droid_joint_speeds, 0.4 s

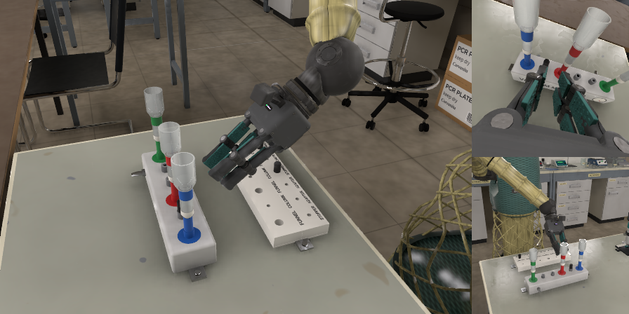R joints 118 3 50 104 48 51 113, 803 185 114, 75 17 -64, 23 -97 1, 22. Torso joints 544. Camera 843 707 497, -9 -82 -57, -99 11 1

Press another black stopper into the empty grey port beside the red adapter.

[0.07, 0.22, -0.06, 0.53, -0.27, 0.21, 0.29, 0.80, 0.001]
